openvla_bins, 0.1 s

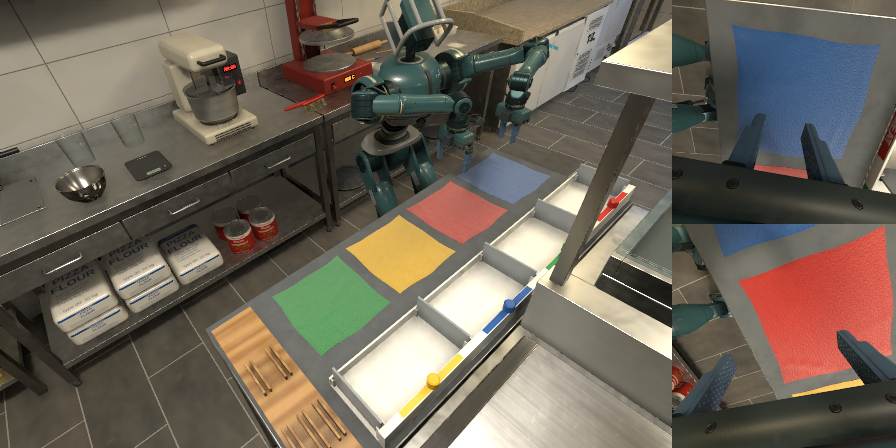R 405 -218 1297, 8 76 65, 53 52 -67, 110. L 640 -324 1392, 9 75 65, 52 53 -67, 40. Base. Camera 876, -9 -75 -65

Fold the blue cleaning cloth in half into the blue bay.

128 128 128 128 128 128 255 128 128 128 128 128 128 93 130 131 130
